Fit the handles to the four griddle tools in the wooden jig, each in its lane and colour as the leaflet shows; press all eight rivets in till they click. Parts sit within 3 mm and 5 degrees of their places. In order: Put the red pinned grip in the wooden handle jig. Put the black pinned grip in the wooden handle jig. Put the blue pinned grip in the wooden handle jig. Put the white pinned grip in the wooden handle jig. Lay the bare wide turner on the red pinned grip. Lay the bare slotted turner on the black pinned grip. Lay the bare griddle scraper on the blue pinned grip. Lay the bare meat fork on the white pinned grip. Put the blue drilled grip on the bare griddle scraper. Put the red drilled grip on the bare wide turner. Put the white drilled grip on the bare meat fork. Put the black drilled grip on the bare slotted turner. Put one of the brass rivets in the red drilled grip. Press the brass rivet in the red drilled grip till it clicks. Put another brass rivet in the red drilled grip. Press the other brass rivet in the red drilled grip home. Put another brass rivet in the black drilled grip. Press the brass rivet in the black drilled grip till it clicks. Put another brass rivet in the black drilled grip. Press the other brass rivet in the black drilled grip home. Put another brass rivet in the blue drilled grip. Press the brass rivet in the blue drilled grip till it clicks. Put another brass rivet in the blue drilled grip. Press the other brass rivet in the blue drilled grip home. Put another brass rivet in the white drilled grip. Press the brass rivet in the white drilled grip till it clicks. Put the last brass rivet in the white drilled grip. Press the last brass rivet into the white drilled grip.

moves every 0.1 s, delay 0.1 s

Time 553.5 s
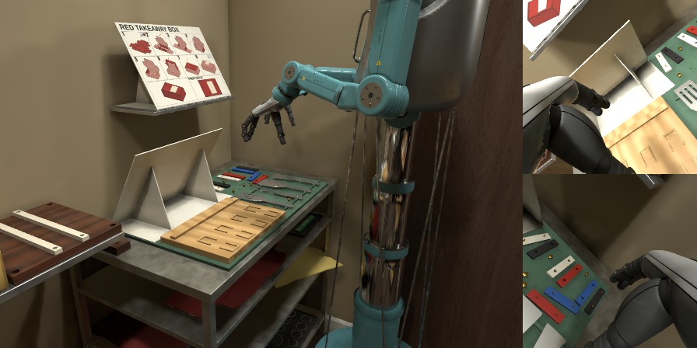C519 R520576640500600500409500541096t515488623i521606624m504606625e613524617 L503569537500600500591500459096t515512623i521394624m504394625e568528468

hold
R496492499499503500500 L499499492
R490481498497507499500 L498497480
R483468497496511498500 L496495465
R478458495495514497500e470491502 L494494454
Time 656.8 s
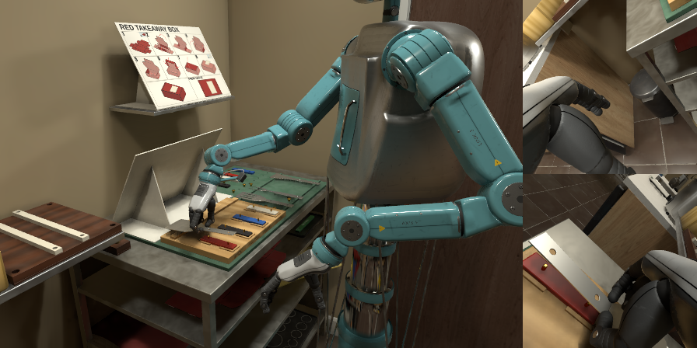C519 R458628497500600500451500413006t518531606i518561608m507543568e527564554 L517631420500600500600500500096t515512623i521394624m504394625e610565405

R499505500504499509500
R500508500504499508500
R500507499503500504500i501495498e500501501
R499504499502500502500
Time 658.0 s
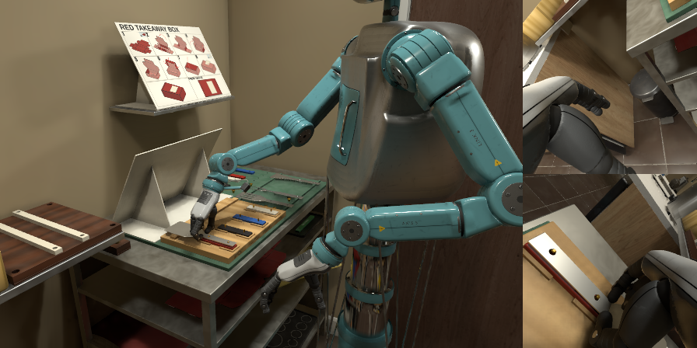C519 R457633497491599505451500413006t518531606i519561608m507543568e528565555 L517631420500600500600500500096t515512623i521394624m504394625e610565405

Rt500499500i500501500e498498503
Ri500502500
Rt500497500i500502500
Rt500496501i500503501
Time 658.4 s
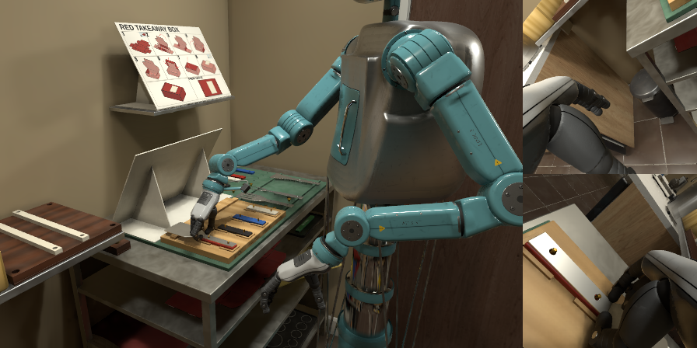C519 R457633497491599505451500413007t518530606i518561607m507543568e528564555 L517631420500600500600500500096t515512623i521394624m504394625e610565405

Rt499494501i499508501m500500501
Rt499493500i499511501m500500503
Rt499496499i498511500m500500505
Ri499504499
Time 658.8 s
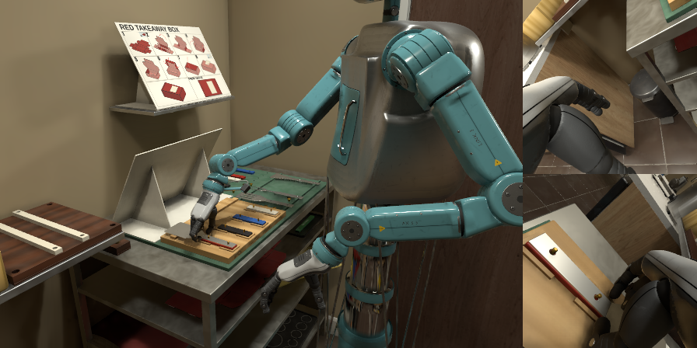C519 R457633497491599505451500413019t517523607i518570608m507543570e528564555 L517631420500600500600500500096t515512623i521394624m504394625e610565405

Ri499499500m500500503
R500500500
hold
hold
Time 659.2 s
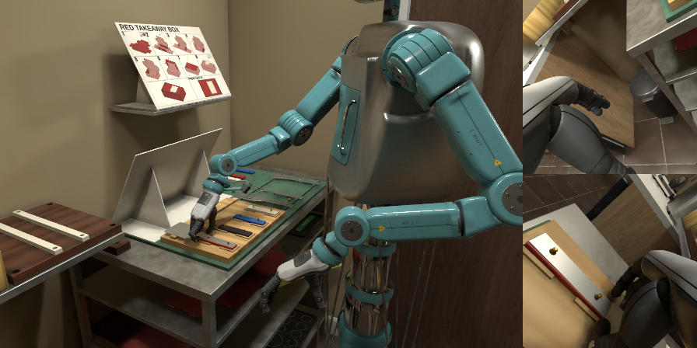C519 R457634497490599505451500413020t517522606i517572608m507543573e528564555 L517631420500600500600500500096t515512623i521394624m504394625e610565405

hold
R502487503
R505475508
R511472520
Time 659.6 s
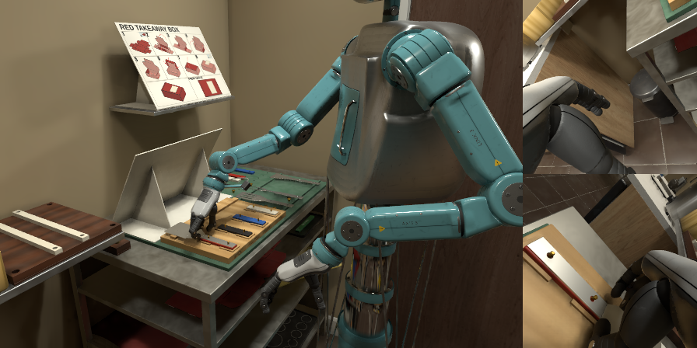C519 R458630498490599505451500413020t517522606i517571608m507543574e528565557 L517632420500600500600500500096t515512623i521394624m504394625e610565405

R518475531499500499500
R524484540499500498500
R527495544499500497500
R527500546
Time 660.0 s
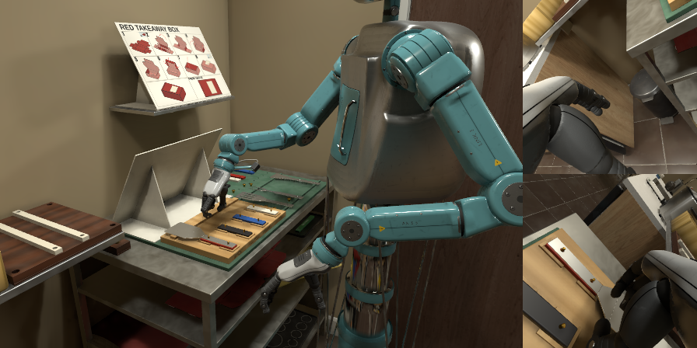C519 R465621509491599505451500413020t517522606i517571608m507543574e535569573 L517631420500600500600500500096t515512623i521394624m504394625e610565405

R527501546499500498500
R528501546499500497500
R527501546499500497500
R527501546499500498500
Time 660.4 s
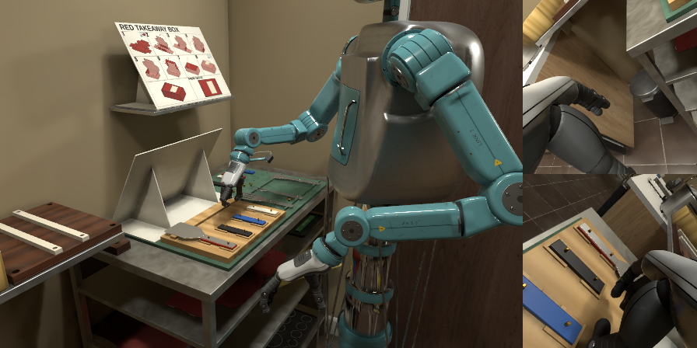C519 R478621531494600503451500413020t517522606i517571608m507543574e546570592 L517631420500600500600500500096t515512623i521394624m504394625e610565405

R527501546499500498500
R527500546499500497500
R527501545
R527505544499501498500
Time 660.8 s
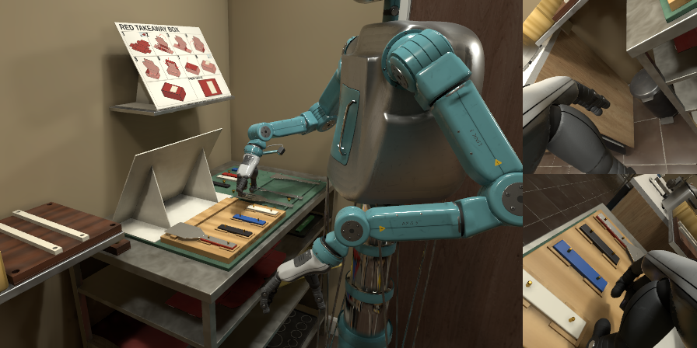C519 R490621551497600501451500413020t517522606i517571608m507543574e559564609 L517631420500600500600500500096t515512623i521394624m504394625e610565405

R527510544499501498500
R525518542499500498500
R522525537
R517525529
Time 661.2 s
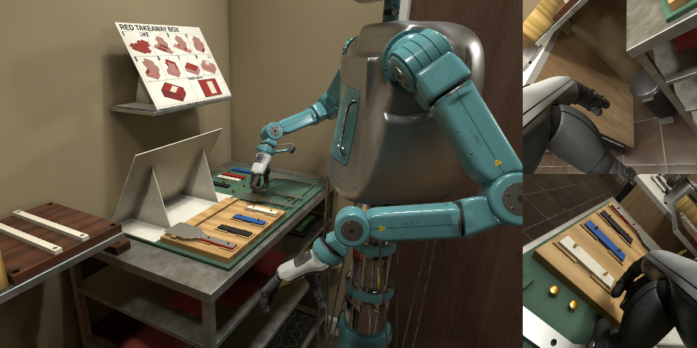C519 R501627570499600500450500413020t517522606i517571608m507543574e570555621 L517631420500600500600500500096t515512623i521394624m504394625e610565405

R512519521
R506511511
hold
hold
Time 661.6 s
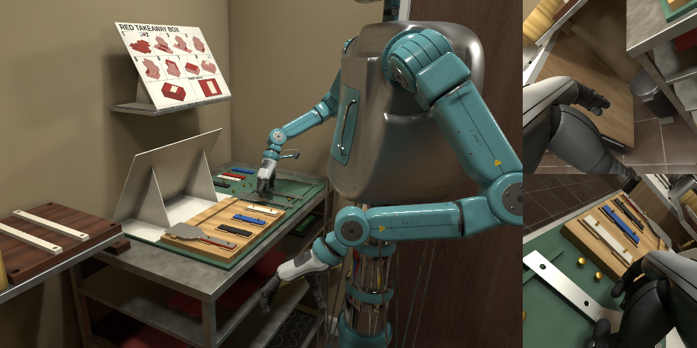C519 R505634577500600500450500413020t517522606i517571608m507543574e574553623 L517631420500600500600500500096t515512623i521394624m504394625e610565405

hold
hold
R500508499
R500515499
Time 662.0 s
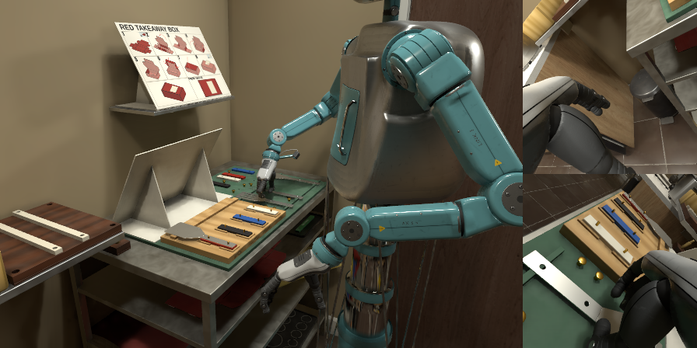C519 R505634577500600500450500413020t517522606i517571608m507543574e574553623 L517631420500600500600500500096t515512623i521394624m504394625e610565405

R500515499
R501511499
R501506500
hold
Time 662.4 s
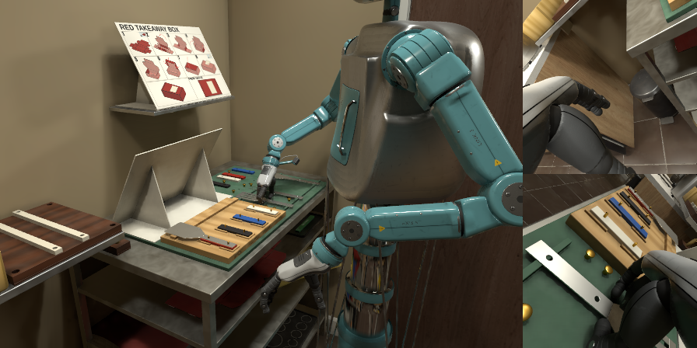C519 R505640577500600500450500413020t517522606i517571608m507543574e573557620 L517631420500600500600500500096t515512623i521394624m504394625e610565405

hold
Rt500503500i500497500
Rt500505500i500495500
Ri501495500
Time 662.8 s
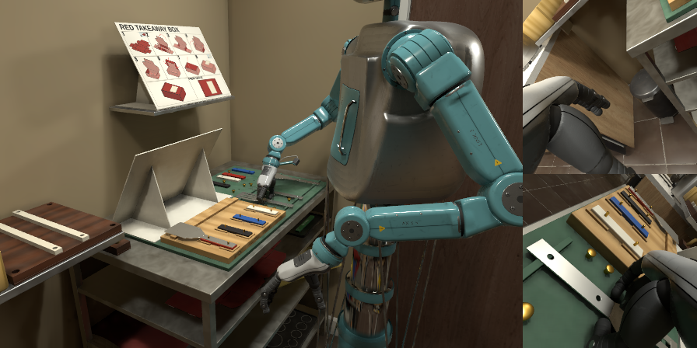C519 R505640577500600500450500413018t517523606i517570608m507543574e573557620 L517631420500600500600500500096t515512623i521394624m504394625e610565405

Ri501495500
Ri501495500
Rt500502500i500495500
Rt500503500i500495500
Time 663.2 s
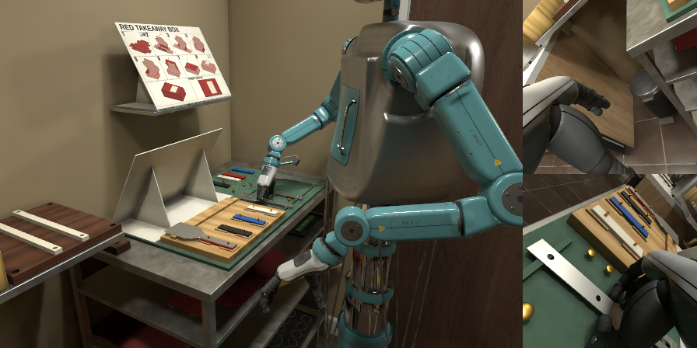C519 R505640577500600500450500413011t517527606i518564608m507543574e573557620 L517631420500600500600500500096t515512623i521394624m504394625e610565405

Ri500500499
Rt501501499i501497498
Rt501504498i501494497m500500497
Rt501506497i502492496
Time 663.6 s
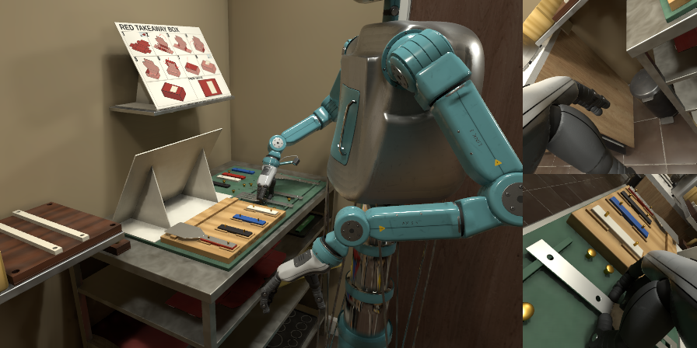C519 R505640577500600500450500413009t517529606i518562608m507543574e573557620 L517631420500600500600500500096t515512623i521394624m504394625e610565405

Ri501493497m500500497
Rt500507498i501491497m500500497
Rt500504499i501494499m500500497
Rt500501500i501496500m500500497
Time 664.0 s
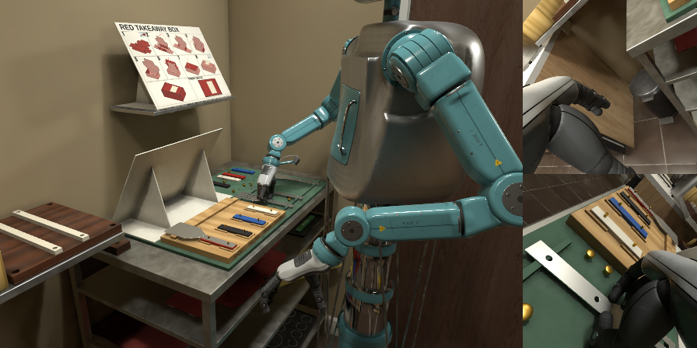C519 R505639577500600500450500413006t518531606i518560607m507543569e573557620 L517631420500600500600500500096t515512623i521394624m504394625e610565405

R500502500i501496499m500501498
R500499500
R500493500
R500485500t500502498m500500501
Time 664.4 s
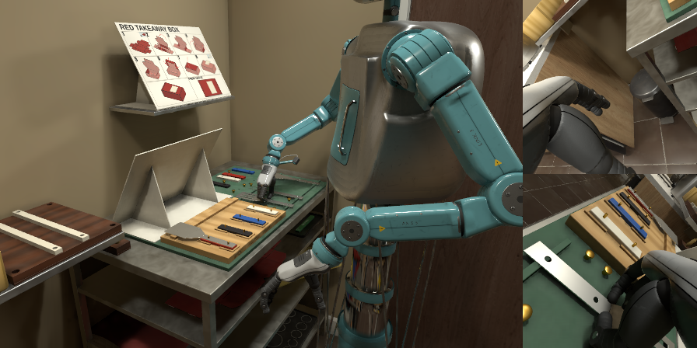C519 R505639577500600500450500413007t518530607i519560608m507544567e573557620 L517632420500600500600500500096t515512623i521394624m504394625e610565405

R500482500
R500488500
hold
R499498500
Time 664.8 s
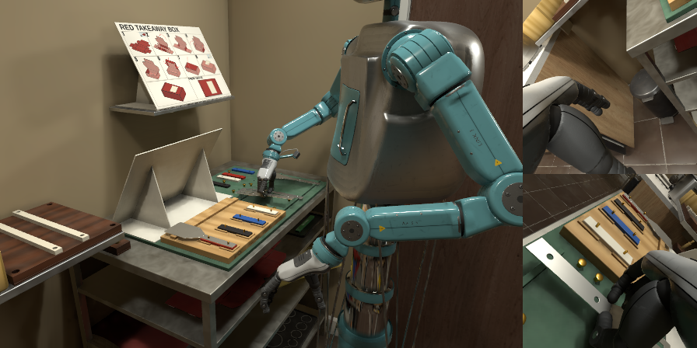C519 R505633577500600500450500413007t518530606i519560608m507544568e574553623 L517631420500600500600500500096t515512623i521394624m504394625e610565405

hold
R500498500
R499490498
R496479494
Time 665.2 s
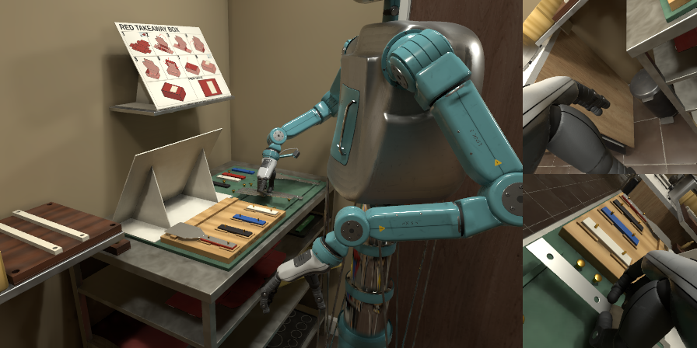C519 R505633577500600500450500413007t518530606i519560608m507544568e574553623 L517631420500600500600500500096t515512623i521394624m504394625e610565405

R489473483
R483473472
R478483462
R473494457
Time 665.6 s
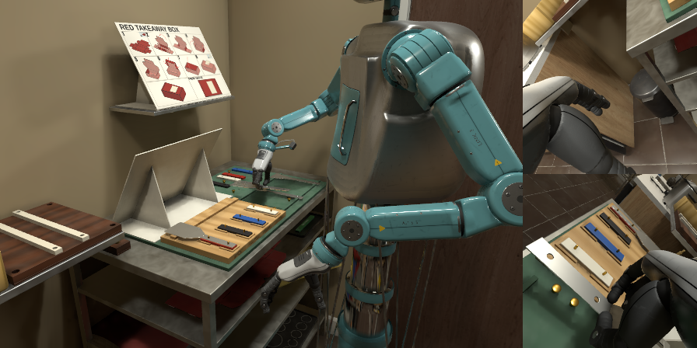C519 R500622568500600500450500413007t518531606i519560608m507544568e571552623 L517631420500600500600500500096t515512623i521394624m504394625e610565405

R472499454
R472499454
R472499454
R472499454
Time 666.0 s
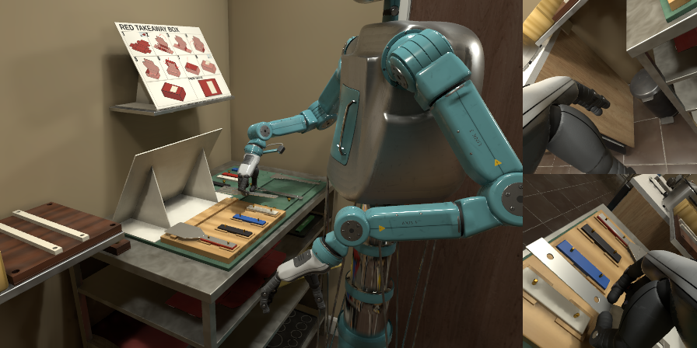C519 R488621548500600500450500413007t518531606i519560608m507544568e559563611 L517631420500600500600500500096t515512623i521394624m504394625e610565405

R472499454
R472500454
R473504455
R475508458
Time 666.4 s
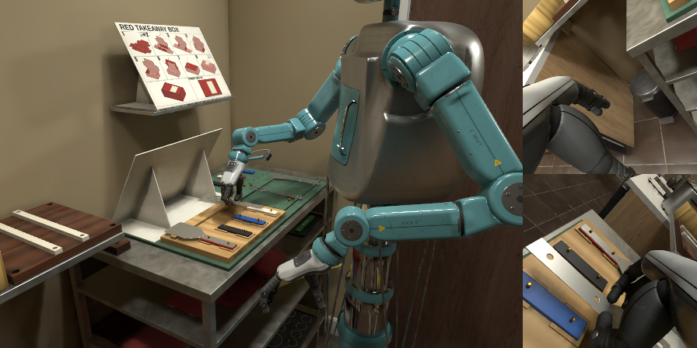C519 R476621528500600500450500413007t518531606i519560608m507544568e545568594 L517631420500600500600500500096t515512623i521394624m504394625e610565405

R480512467
R486514477
R493509489
hold
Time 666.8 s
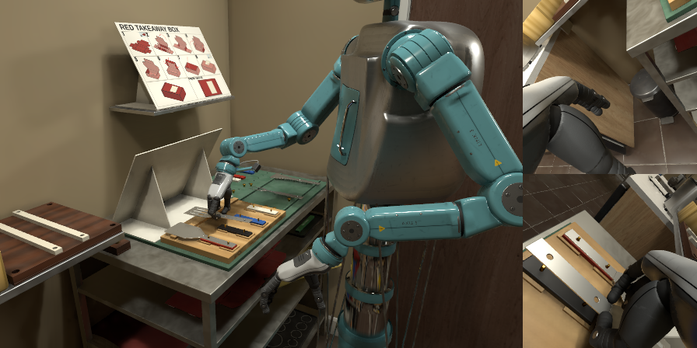C519 R469626516500600500450500413007t518531606i519560608m507544568e536569579 L517632420500600500600500500096t515512623i521394624m504394625e610565405

hold
hold
R500505500500501503500
R500509499501501506500
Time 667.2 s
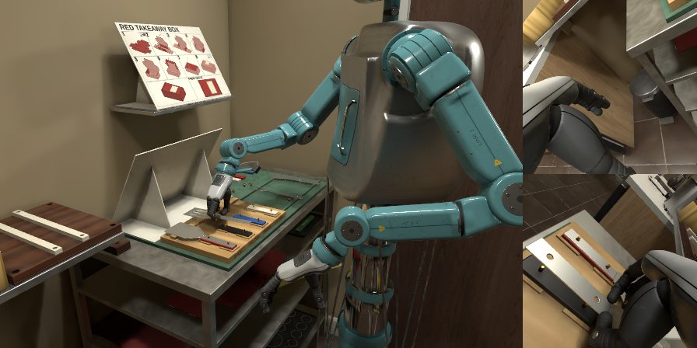C519 R468627515499600500450500413007t518531606i519560608m507544568e536569578 L517631420500600500600500500096t515512623i521394624m504394625e610565405

R501509499501500505500
R501506500
R500504500
hold
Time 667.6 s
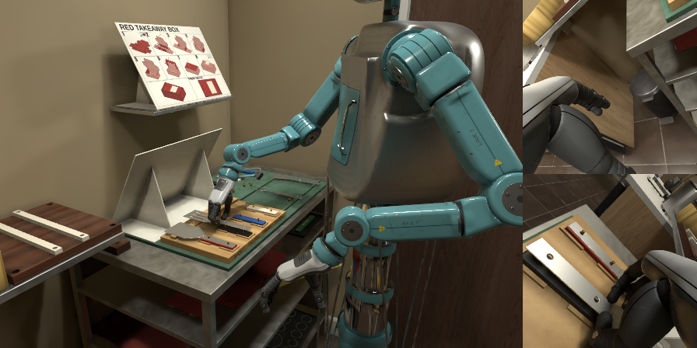C519 R468631515494600501450498413007t518531606i519560608m507544568e538570578 L517631420500600500600500500096t515512623i521394624m504394625e610565405

hold
hold
R500502500
R500504500501500500500
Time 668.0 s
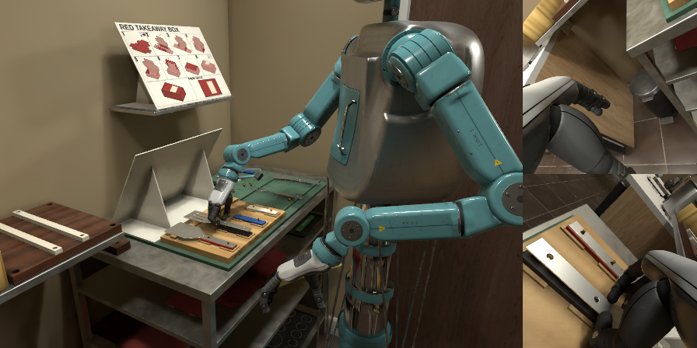C519 R468631515494600501450498413007t518531606i519560608m507544568e538571577 L517631420500600500600500500096t515512623i521394624m504394625e610565405

R500506500
R500506500t499501499i500497499
Rt500501500i500499500
Rt500499500i500501500
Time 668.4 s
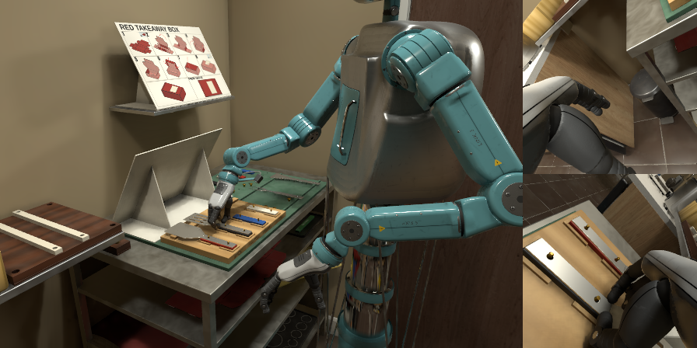C519 R468633515494600502450498413007t518530607i518560608m507544568e538571576 L517631420500600500600500500096t515512623i521394624m504394625e610565405

Rt500498500i500502500
Rt500497500i500503500
Rt500497500i500503500
Rt499494501i499508500m500500501
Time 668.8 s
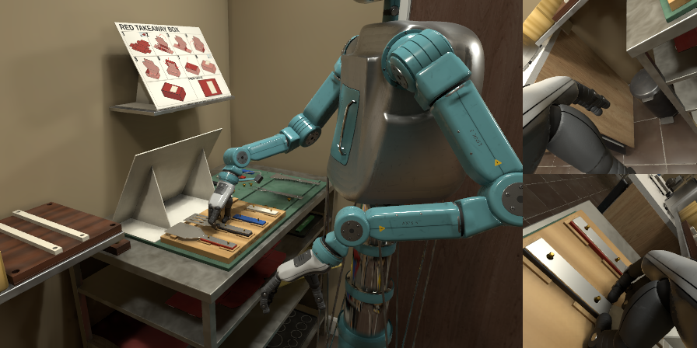C519 R468633515494600502450498413010t518528607i518562608m507544568e538571576 L517631420500600500600500500096t515512623i521394624m504394625e610565405

Rt499493501i498511500m500500504
Rt499496499i498507499m500499505
Rt500499499
Rt500501499m499500503
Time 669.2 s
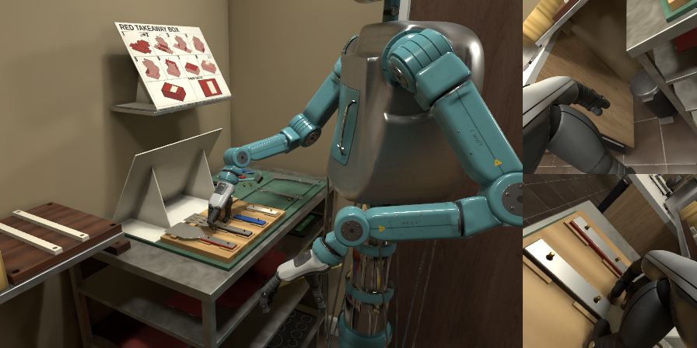C519 R468633515494600502450498413021t517522607i517572608m507543572e538571576 L517631420500600500600500500096t515512623i521394624m504394625e610565405

hold
hold
R502488503
R505475508
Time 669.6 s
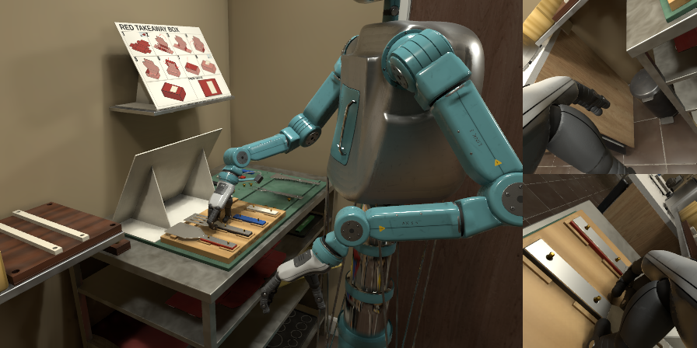C519 R468633515494600502450499413020t517523606i517571607m506544574e538571576 L517632420500600500600500500096t515512623i521394624m504394625e610565405

R511471520
R518475531
R523485540
R526495544e528496538
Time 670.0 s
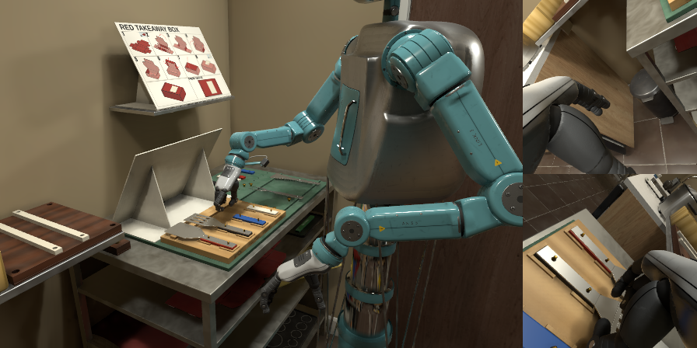C519 R474621525493600502450498413020t517523606i517572607m506544574e542570587 L517631420500600500600500500096t515512623i521394624m504394625e610565405

R527500545500500498500
R527501545
R527501546
R527501546499499499500
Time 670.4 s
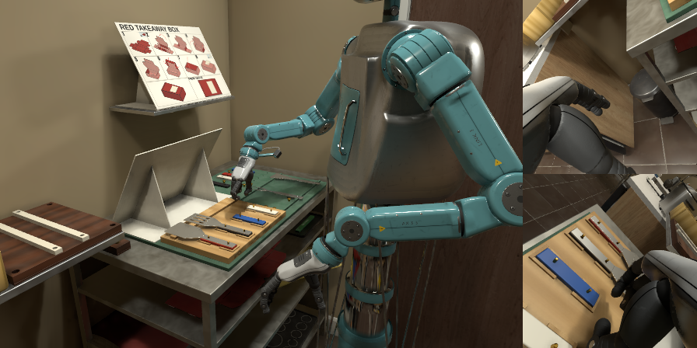C519 R485621544495600502450499414020t517523606i517572607m506544574e555567604 L517632420500600500600500500096t515512623i521394624m504394625e610565405

R527500546
R525500542500500498500
R516500526
hold
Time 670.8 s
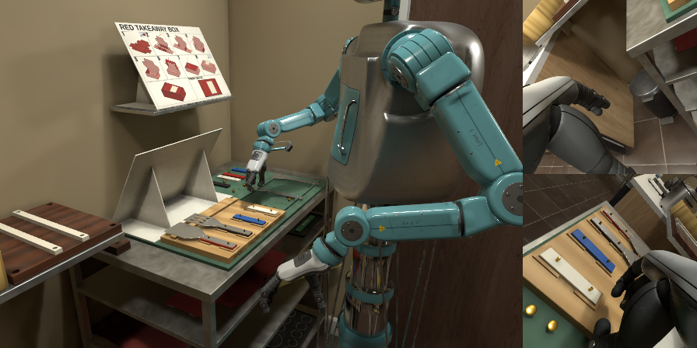C519 R496621563496600501450499413020t517523606i517572607m506544574e566557619 L517631420500600500600500500096t515512623i521394624m504394625e610565405

hold
hold
Re502503498
Re508512491
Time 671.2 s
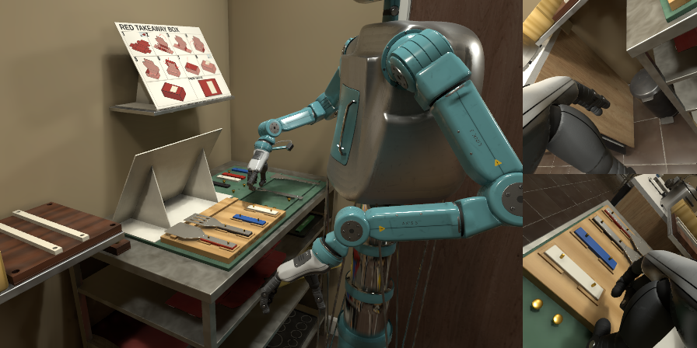C519 R497621563497600501450499413020t517523606i517572607m506544574e567555620 L517632420500600500600500500096t515512623i521394624m504394625e610565405

Re514521482
Re516526476
Re515527472
Re513526468
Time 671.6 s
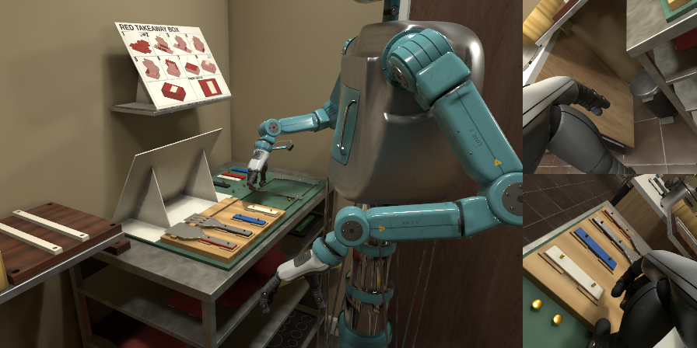C519 R497621563497600501450499413020t517523606i517572607m506544574e572563614 L517632420500600500600500500096t515512623i521394624m504394625e610565405

Re511525465
Re508523463
Re506522461
Re503519459
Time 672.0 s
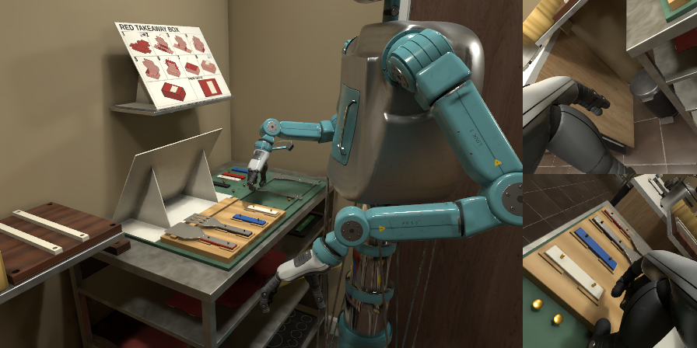C519 R497621563496600501450499413020t517523606i517572607m506544574e577574599 L517631420500600500600500500096t515512623i521394624m504394625e610565405

Re500516457
R499500501e497513456
Re494511458
R500500500e495506472
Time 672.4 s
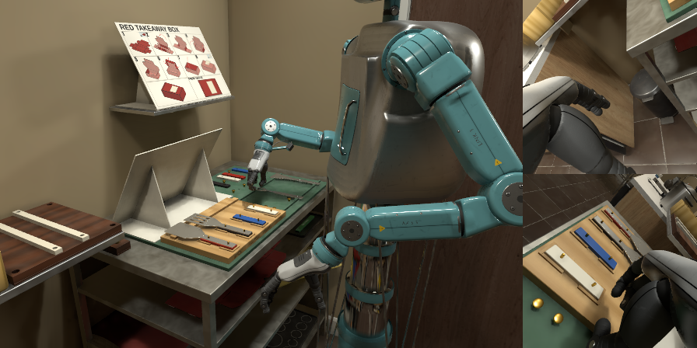C519 R497621564496600500450499413020t517523606i517572607m506544574e577581581 L517631420500600500600500500096t515512623i521394624m504394625e610565405

R500500499e498502488
hold
hold
hold
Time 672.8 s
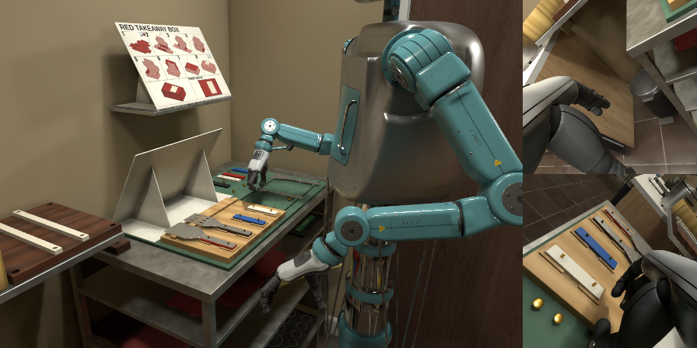C519 R497621563497600501450499413020t517523606i517572607m506544574e576582574 L517631420500600500600500500096t515512623i521394624m504394625e610565405

R511500519e512496522
R523500538e522493534
R528500547499500499500e524491530
R527500546e520491523
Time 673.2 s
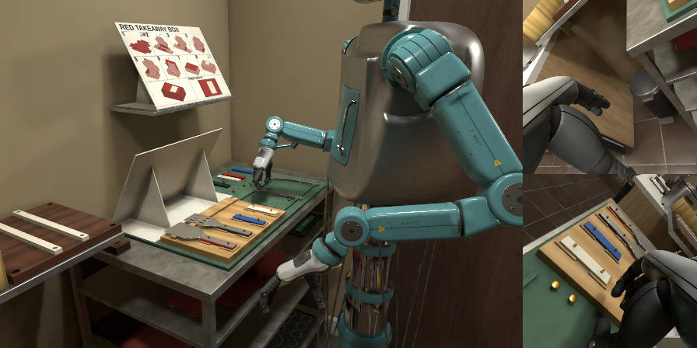C519 R501621571497600501450500413020t517523606i517572607m506544574e581581581 L517632420500600500600500500096t515512623i521394624m504394625e610565405

R527500545e519491521
R527501545500500499500e517491520
R527500546e515490519
R527500546500500499500
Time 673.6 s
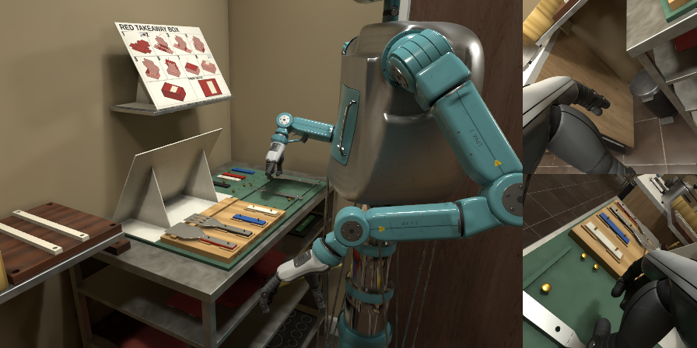C519 R514621594498600500450499413020t517523606i517572607m506544574e589577590 L517632420500600500600500500096t515512623i521394624m504394625e610565405

R527501545
R527501545500500498500
R527505545
R526510544
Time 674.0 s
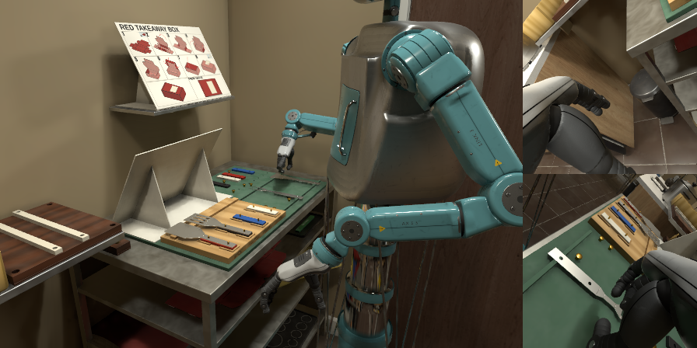C519 R526621613499600500450499413020t517523606i517572607m506544574e594572599 L517631420500600500600500500096t515512623i521394624m504394625e610565405

R524518541
R522525536
R517524528
R512518520501500499500
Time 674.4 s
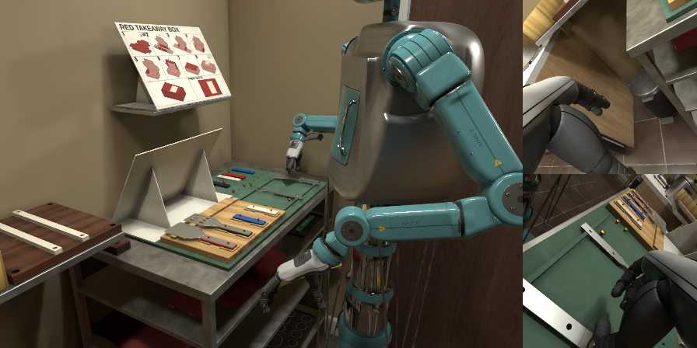C519 R536630630499600499450499413020t517523606i517572607m506544574e595567605 L517631420500600500600500500096t515512623i521394624m504394625e610565405

R506510510
R502503503
hold
hold
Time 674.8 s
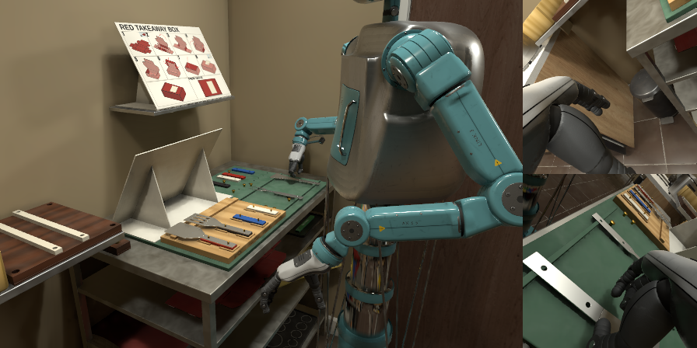C519 R538634634500600500450500413020t517523606i517572607m506544574e592566608 L517631420500600500600500500096t515512623i521394624m504394625e610565405

R499508500
R498516499
R498516499
R500511500
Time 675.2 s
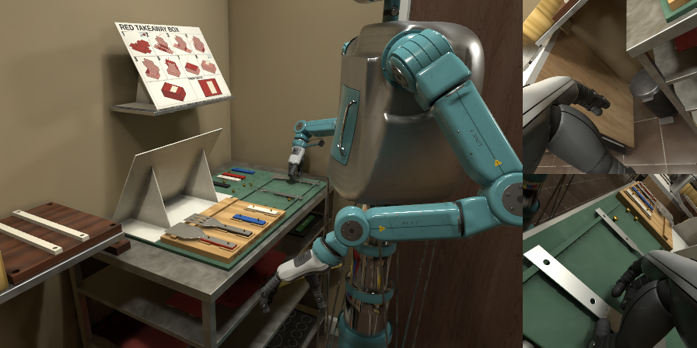C519 R538638634500600500450500413020t517523606i517572607m506544574e591567608 L517631420500600500600500500096t515512623i521394624m504394625e610565405

hold
R500502500
hold
R500500500t501505500i501495500
